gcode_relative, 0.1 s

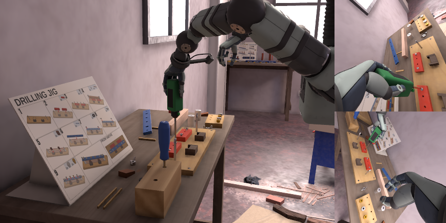R 410 -320 286, -1 0 -100, 87 50 -1, 22, tips 13 22 105, 20 57 106, 6 56 106, -8 34 55. L 545 40 213, 2 4 -100, -64 77 1, 34, tips 22 -14 104, 16 -63 106, 3 -59 105, -11 -55 102. Base. Camera 251 1181 432, 26 -94 -23, -96 -27 0

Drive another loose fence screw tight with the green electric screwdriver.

T1 G91 G1 X-1.4 Y-0.2 Z0.4 A0.0 B0.0 C0.0 S21.4
T2 G91 G1 X-1.3 Y-0.1 Z0.6 A0.0 B0.0 C0.0 S19.2
